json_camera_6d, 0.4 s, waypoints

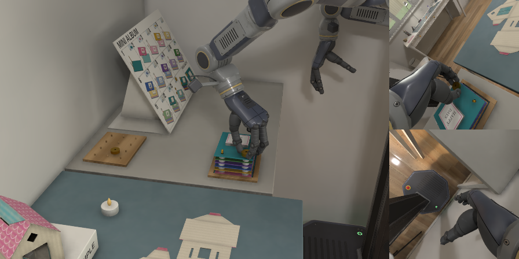R 463 -161 1439, 62 76 19, -76 53 38, 96, tips 15 -12 123, 21 106 124, 4 106 125, -13 107 122, -28 104 102. L 122 50 1049, 1 89 45, -75 -29 60, 16, tips 16 -31 123, 24 -62 126, 5 -62 125, -10 -43 56, -22 -42 51. Base. Camera 1401, 0 -89 -46
{"right": {"position": [0.463, -0.161, 1.439], "rotation": [-0.181, 0.382, -0.906, -0.759, 0.531, 0.376], "gripper": 0.096, "thumb": [0.015, -0.012, 0.123], "index": [0.021, 0.106, 0.124], "middle": [0.004, 0.106, 0.125], "ring": [-0.013, 0.107, 0.122], "little": [-0.028, 0.104, 0.102]}, "left": {"position": [0.122, 0.050, 1.049], "rotation": [-0.665, 0.344, -0.663, -0.747, -0.289, 0.599], "gripper": 0.016, "thumb": [0.016, -0.031, 0.123], "index": [0.024, -0.062, 0.126], "middle": [0.005, -0.062, 0.125], "ring": [-0.010, -0.043, 0.056], "little": [-0.022, -0.042, 0.051]}, "base": [0.000, 0.000, 0.000]}

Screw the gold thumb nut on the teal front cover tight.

{"right": {"position": [0.463, -0.161, 1.438], "rotation": [-0.181, 0.385, -0.905, -0.764, 0.524, 0.376], "gripper": 0.096, "thumb": [0.015, -0.012, 0.123], "index": [0.021, 0.106, 0.124], "middle": [0.004, 0.106, 0.125], "ring": [-0.013, 0.107, 0.122], "little": [-0.028, 0.104, 0.102]}, "left": {"position": [0.122, 0.050, 1.050], "rotation": [-0.730, 0.316, -0.606, -0.683, -0.317, 0.658], "gripper": 0.020, "thumb": [0.016, -0.028, 0.124], "index": [0.024, -0.065, 0.126], "middle": [0.005, -0.065, 0.125], "ring": [-0.010, -0.044, 0.055], "little": [-0.021, -0.040, 0.052]}, "base": [0.000, 0.000, 0.000]}
